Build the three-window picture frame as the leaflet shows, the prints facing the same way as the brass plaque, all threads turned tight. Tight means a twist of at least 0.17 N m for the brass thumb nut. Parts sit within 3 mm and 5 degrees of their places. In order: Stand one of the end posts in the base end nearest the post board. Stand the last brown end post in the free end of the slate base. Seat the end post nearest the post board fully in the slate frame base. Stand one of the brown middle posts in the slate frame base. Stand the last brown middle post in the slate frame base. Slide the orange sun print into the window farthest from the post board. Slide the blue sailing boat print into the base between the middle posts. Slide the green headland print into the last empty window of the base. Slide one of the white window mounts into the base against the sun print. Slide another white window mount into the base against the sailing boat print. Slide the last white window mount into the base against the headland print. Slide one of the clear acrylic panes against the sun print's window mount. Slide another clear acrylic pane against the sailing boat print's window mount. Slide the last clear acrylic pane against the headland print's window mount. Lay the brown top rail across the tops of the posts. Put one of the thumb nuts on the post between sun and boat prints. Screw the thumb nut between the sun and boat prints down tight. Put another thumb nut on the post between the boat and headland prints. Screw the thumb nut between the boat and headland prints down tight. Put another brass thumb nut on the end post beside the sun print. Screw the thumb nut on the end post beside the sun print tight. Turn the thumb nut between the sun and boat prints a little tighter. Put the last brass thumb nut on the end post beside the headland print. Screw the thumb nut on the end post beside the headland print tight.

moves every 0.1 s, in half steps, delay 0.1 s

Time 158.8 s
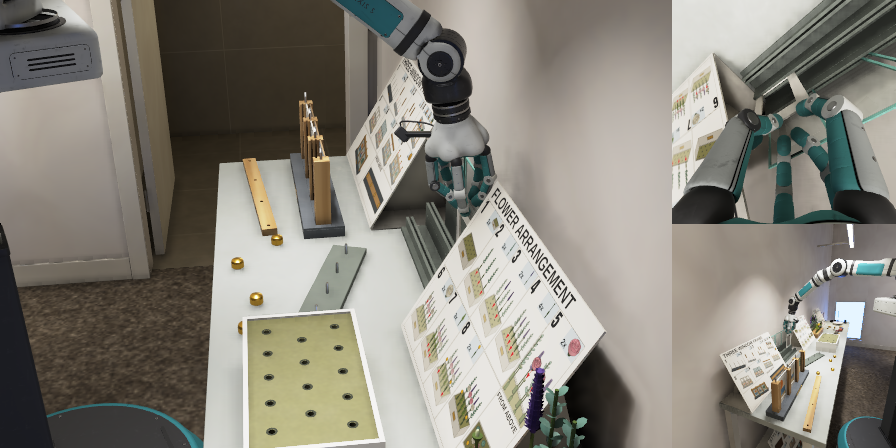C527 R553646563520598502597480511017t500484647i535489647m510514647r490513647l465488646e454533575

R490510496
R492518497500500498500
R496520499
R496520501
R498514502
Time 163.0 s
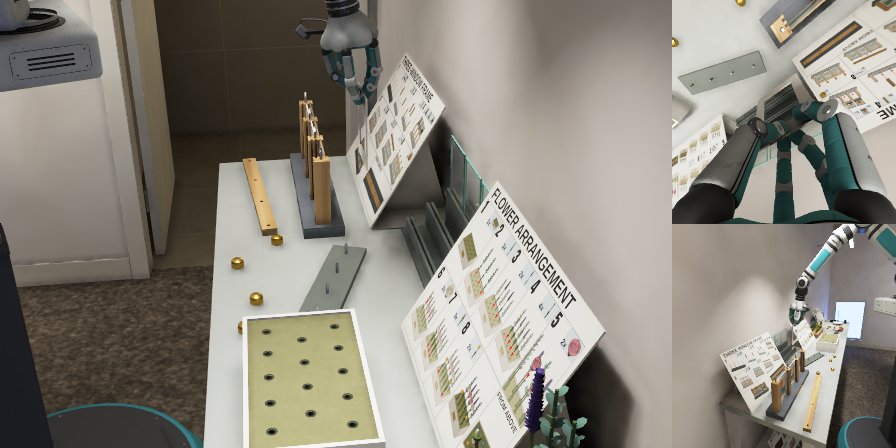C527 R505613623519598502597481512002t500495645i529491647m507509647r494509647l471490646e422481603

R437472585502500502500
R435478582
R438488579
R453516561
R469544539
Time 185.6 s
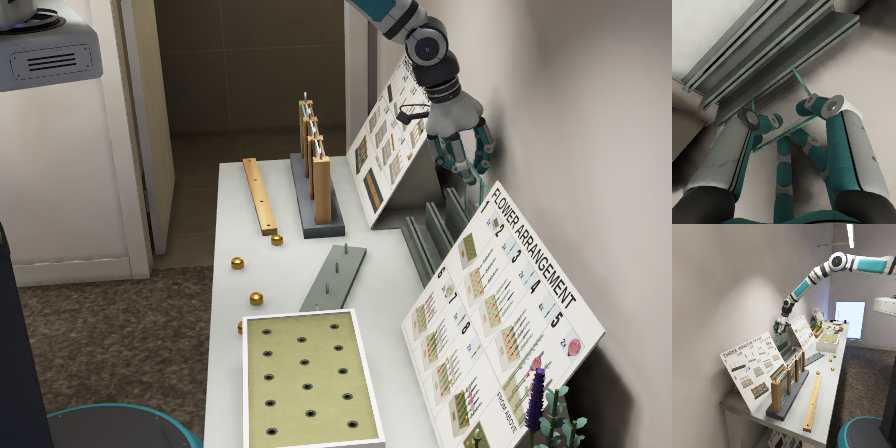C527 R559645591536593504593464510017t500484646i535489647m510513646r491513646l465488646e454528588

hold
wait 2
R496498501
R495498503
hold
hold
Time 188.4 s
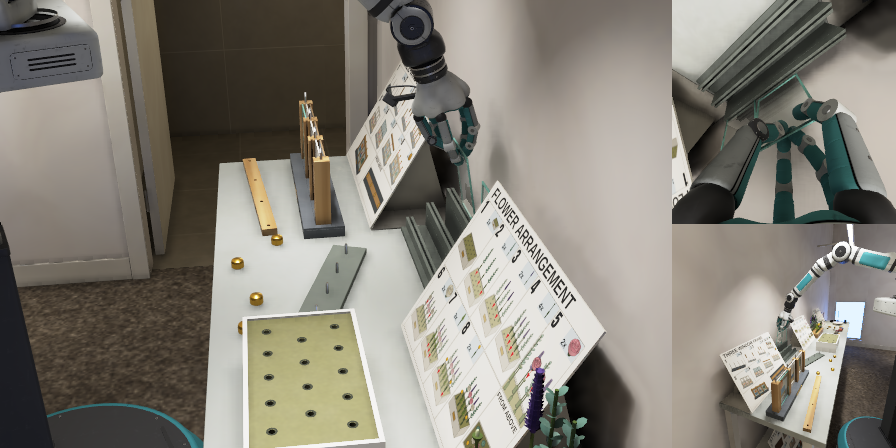C527 R551634593536593504593464510002t500495646i529491647m506509647r493509647l471490646e447510591

R436468574499500506500
R434472580499500506500
R434474580499500506500
R434476580499498506500
R432476580
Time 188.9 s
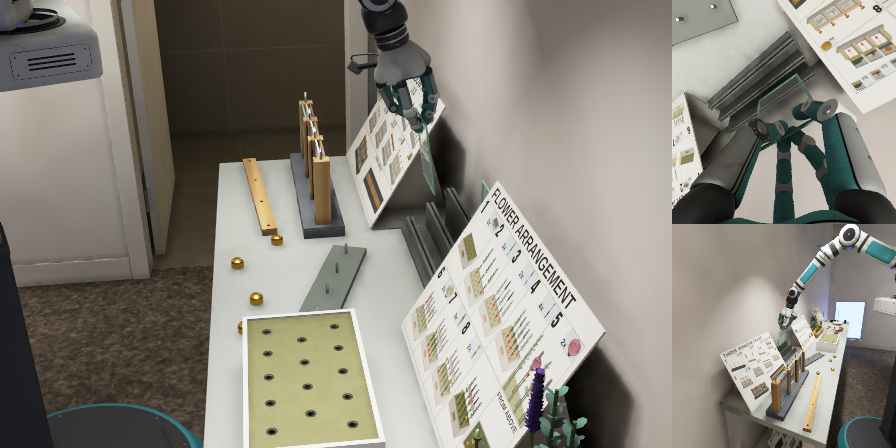C527 R534626614532595503594468511002t500495646i529491647m506509647r493509647l471490646e438497601

R432476580499500504500
R434476580501500506500
R434478580501500506500
R434476578501500506500
R434476578
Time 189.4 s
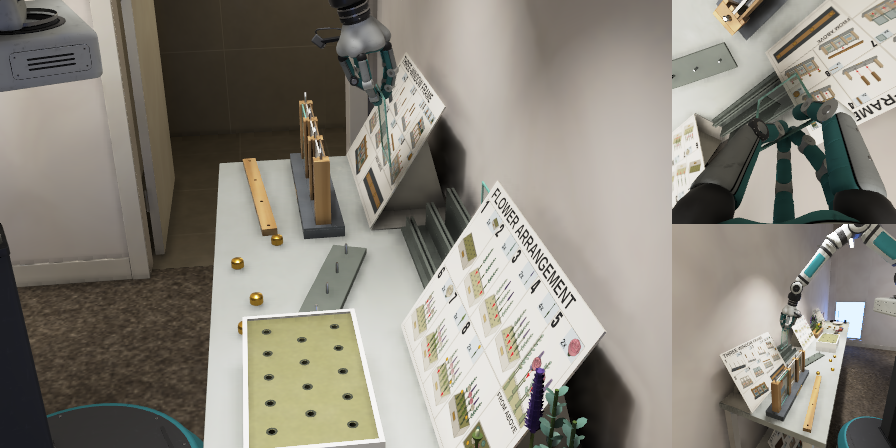C527 R515620635528596503595472511002t500495646i529491647m506509647r493509647l471490646e428488611

R432476578499500504500
R432478580499500506500
R434476580
R434478578501498506500
R434478578501498506500
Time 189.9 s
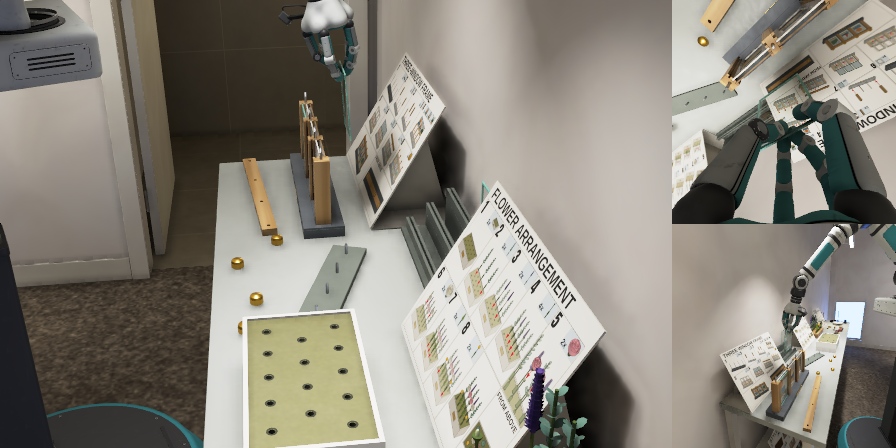C527 R497614657524597502596475511002t500495646i529491647m506509647r493509647l471490646e417483619

R434484578499500506500
R436490574499500504500
R452512555501500504500
R471532529
R488536510
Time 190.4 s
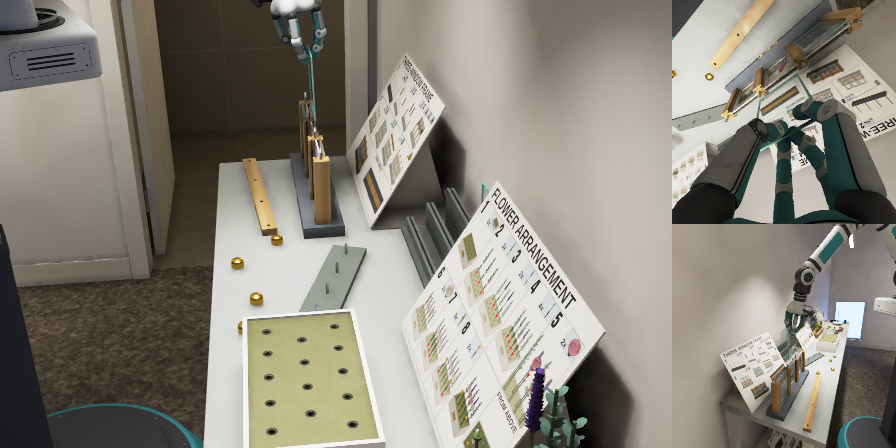C527 R482614675520598502597480512002t500495646i529491647m506509647r493509647l471490646e413483627

R498526500
R501512496
hold
hold
hold
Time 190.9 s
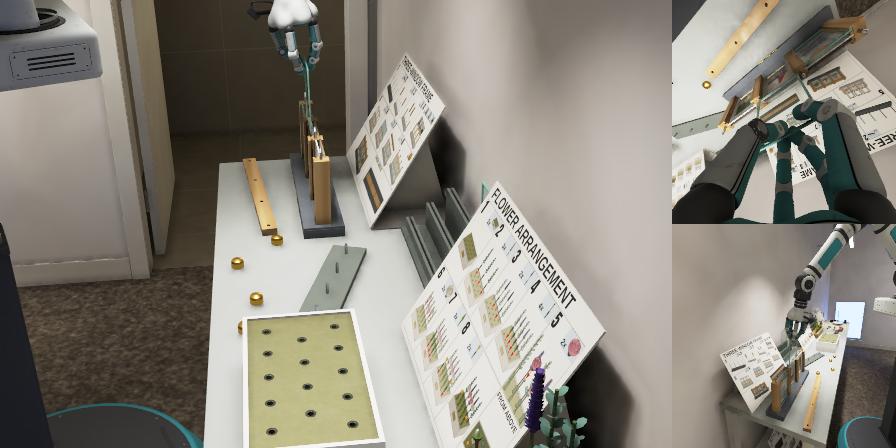C527 R481619676520598502597480512002t500495646i529491647m506509647r493509647l471490646e414485628

hold
R501498496
hold
R501498496
hold
hold
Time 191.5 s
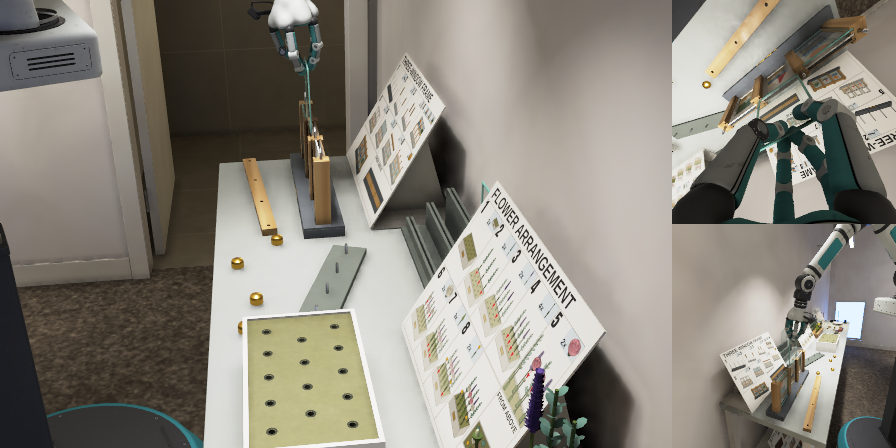C527 R482619676520598502597480512002t500495646i529491647m506509647r493509647l471490646e414485628

hold
R498500498500498502500
R500506498499496506500
R500510498
R501512496
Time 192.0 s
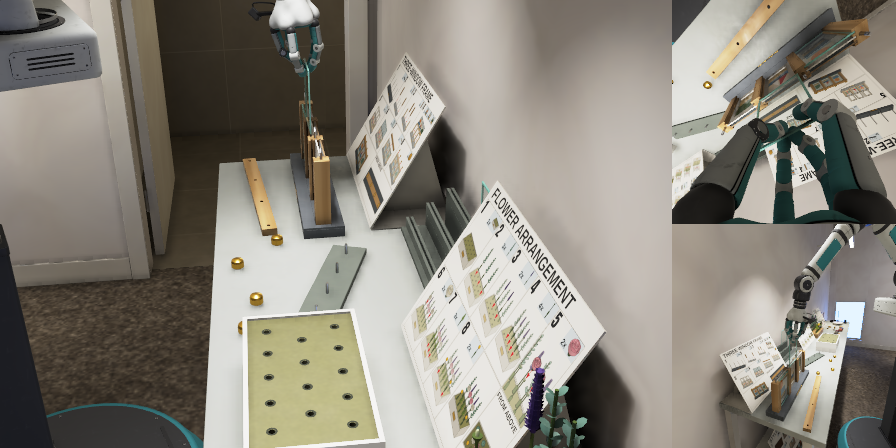C527 R482621676517598502598483514002t500495646i529491647m506509647r493509647l471490646e416487629

R498510498
R498508498
R498504498
hold
hold
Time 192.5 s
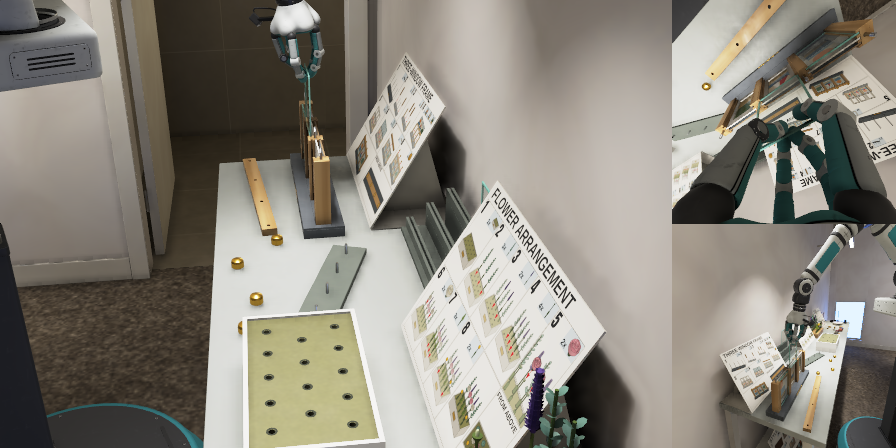C527 R482623676517598502598483514002t500495646i529491647m506509647r493509647l471490646e416488629

R499508496
R499520496
R500538498
R500552498
R498560498
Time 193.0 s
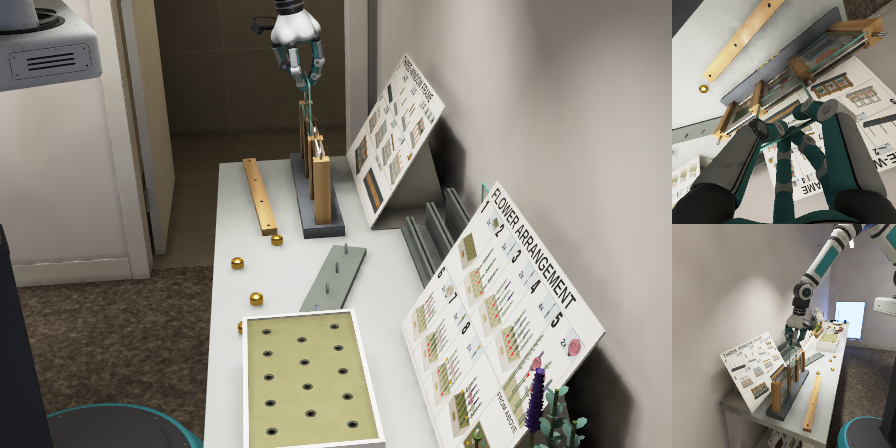C527 R482631676517599502598483513002t500495646i529491647m506509647r493509647l471490646e420492632

R498560498
R498560498
R499560496
R499554496
R499544496
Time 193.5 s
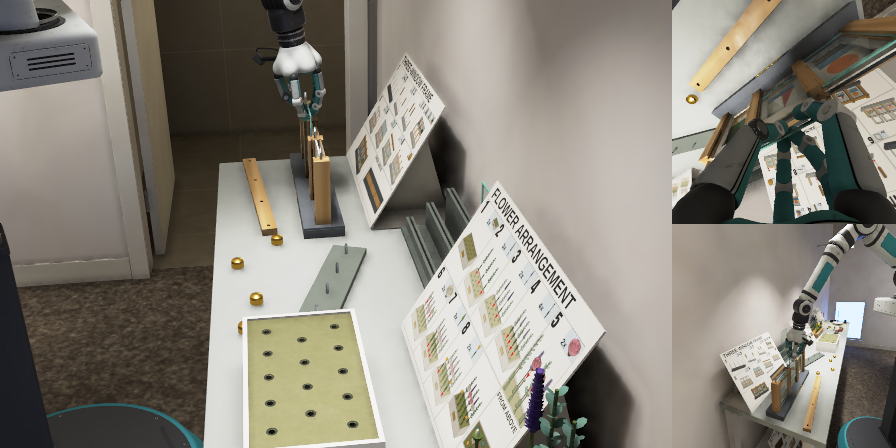C527 R482648676517599502598483514002t500495646i529491647m506509647r493509647l471490646e426502637

R498528498
R498514498
R498506498
hold
hold
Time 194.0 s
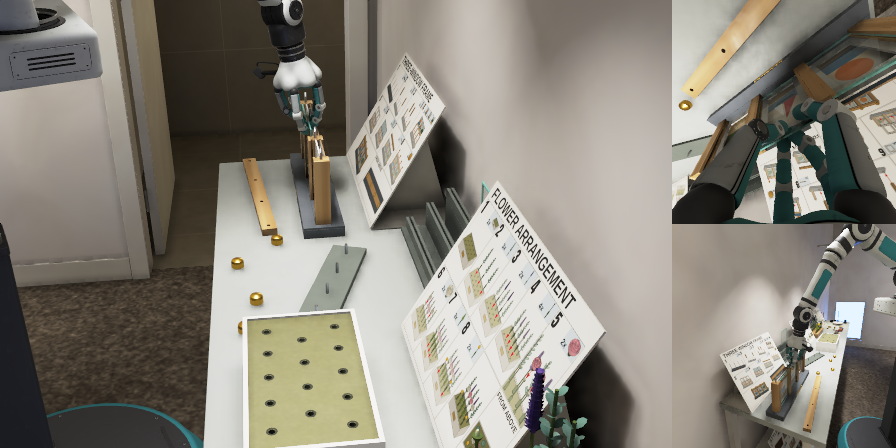C527 R482652676517598502598483514002t500495646i529491647m506509647r493509647l471490646e427506638

hold
Rt500492500i506498500m503505500r497505500l494498500
hold
Rt500492500m503505500r497505500
Rt500493500
Rt500496501m501500500r499500500
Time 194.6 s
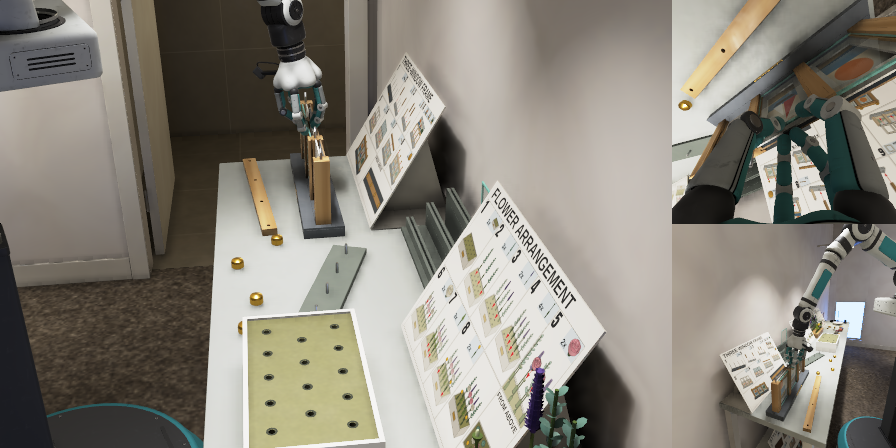C527 R482652676517598502598483514016t500485646i534489647m509514646r490514647l465489646e427506638

Rt500499501
hold
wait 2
R498486498
R501470496
R506450487
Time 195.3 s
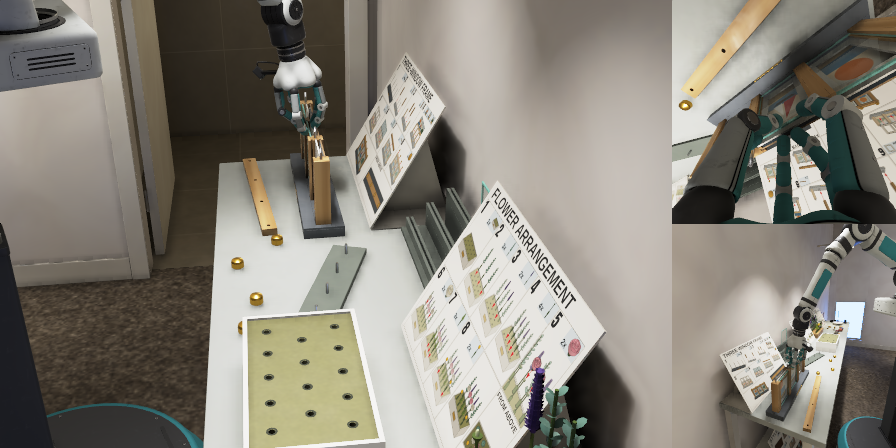C527 R482651676517598502598483514016t500484646i535489647m510513646r490513647l465488647e426504637

R515438472500500498500
R533444449
R549460427501500496500
R557478414501502496500
R560486413501502494500
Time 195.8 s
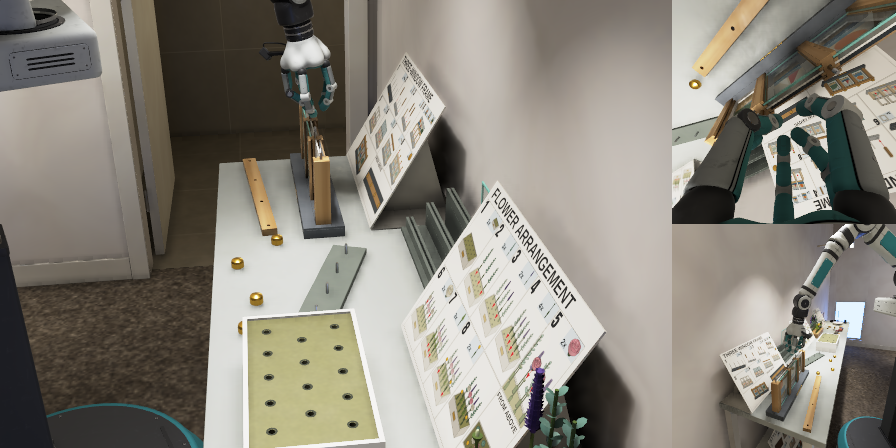C527 R490638664520598503597480513016t500484646i535489647m510513646r490513647l465488646e427495627

R560492413
R560494413501500496500
R560496413501500494500
R560496413
R560496413499500496500
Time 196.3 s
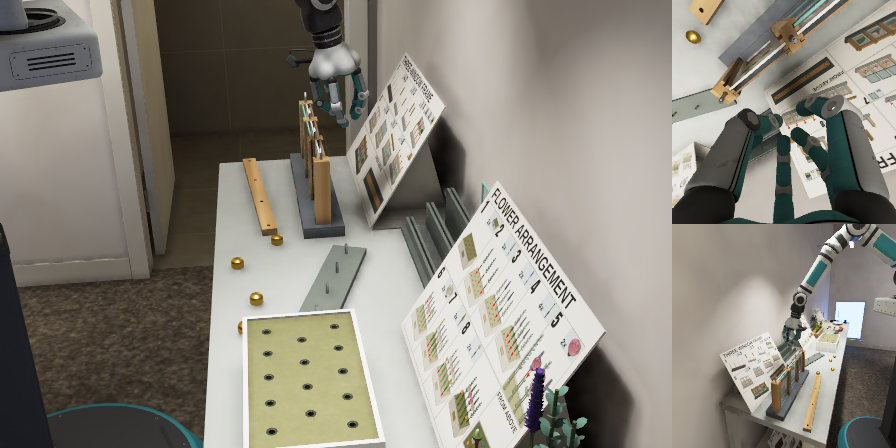C527 R507637642524597504596476513016t500484646i535489647m510513646r490513647l465488646e434496614

R560496413499502496500
R558498412501502496500
R560498413501500494500
R560496413
R560496413499500496500
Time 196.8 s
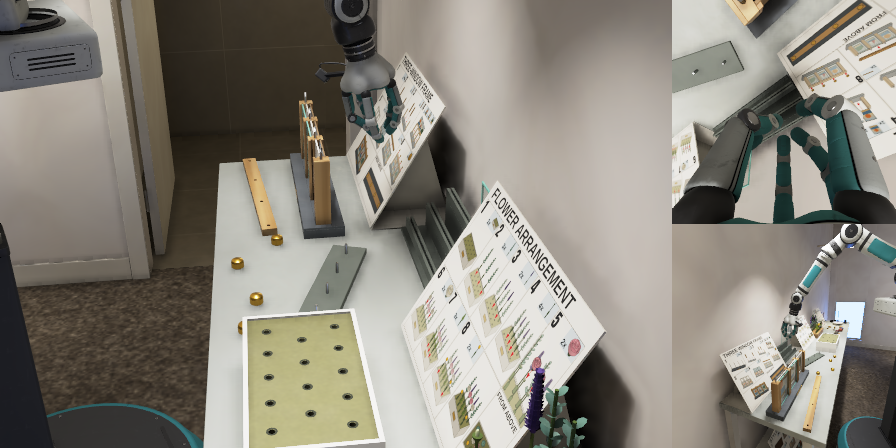C527 R525636616527596504595473512016t500484646i535489647m510513646r490513647l465488646e440501602

R558498412499502496500
R557496414501502496500
R559496415501500494500
R559498415
R558498412499500494500
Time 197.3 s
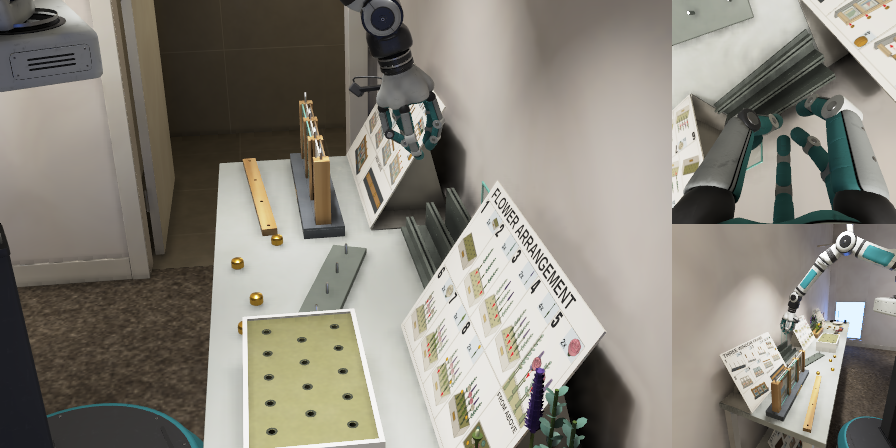C527 R542636593530595504594469512016t500484646i535489647m510513646r490513647l465488646e446509590

R557498414499502494500
R557498414501502494500
R557502416501500494500
R552506422
R546508433
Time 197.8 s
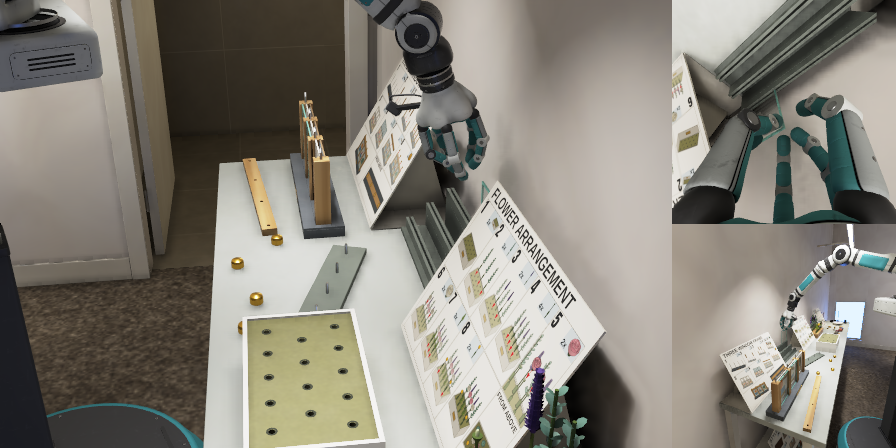C527 R557637573534594505593466511016t500484646i535489647m510513646r490513647l465488646e451522579

R532510453
R517510474500502498500
R504506490
R498500498498500498500
hold
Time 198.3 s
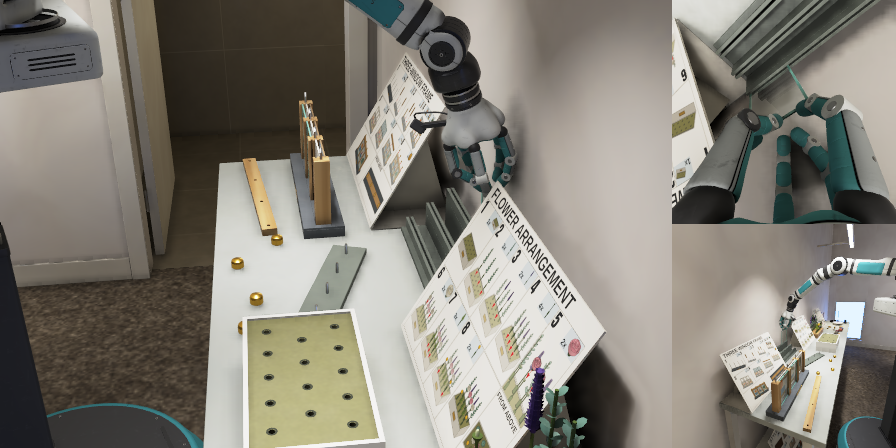C527 R563640564535594504593465511016t500484646i535489647m510513646r490513647l465488646e453531575

hold
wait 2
R497496504
R497496506
hold
hold
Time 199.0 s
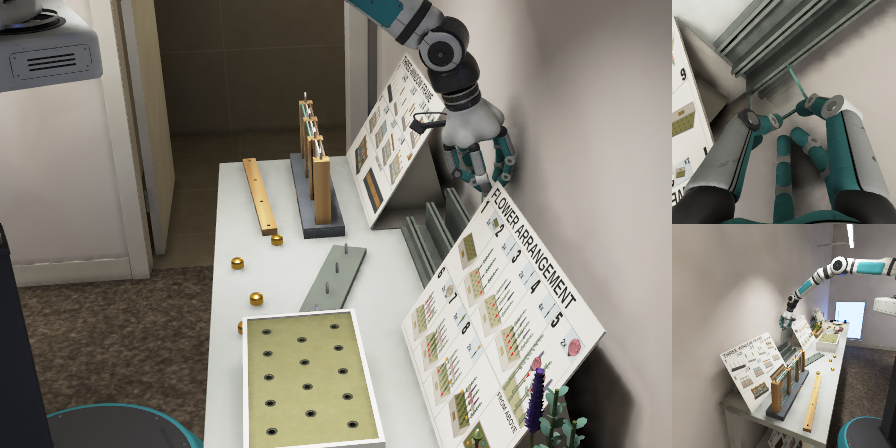C527 R563639564535593504593465511016t500484646i535489647m510513646r490513647l465488646e453530576

hold
R494504499
R490510496
R492518497500502498500
R496522499
R496520501
